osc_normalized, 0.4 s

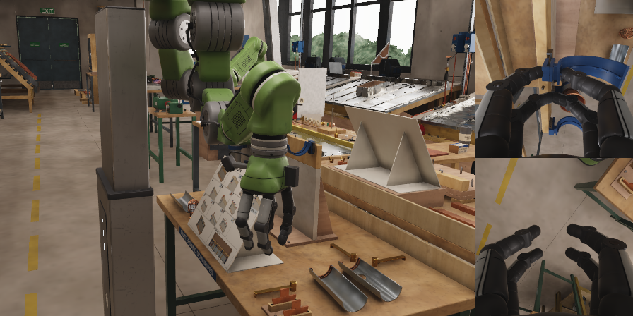R 30 -591 337, 0 0 -100, 82 57 0, 33, tips 18 -24 146, 18 25 147, -18 24 147, -18 -24 146. L 508 474 414, 7 1 -100, -100 2 -7, 20, tips 18 16 146, 18 -20 146, -18 -5 141, -18 4 140. Base. Camera -300 -1245 647, 38 90 -22, 92 -38 2

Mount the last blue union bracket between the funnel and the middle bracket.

[0.000, 0.000, 0.000, 0.000, 0.000, 0.000, 0.48, 0.000, 0.000, 0.000, 0.000, 0.000, 0.000, 0.000, 0.000, 0.000, 0.000, 0.000, 0.000, 0.000, 0.000, -0.029, -0.010, 0.010, 0.015, 0.92, 0.000, 0.000, 0.000, 0.000, 0.000, 0.000, 0.000, 0.000, 0.000, 0.000, 0.000, 0.000, 0.000, 0.000, 0.000]
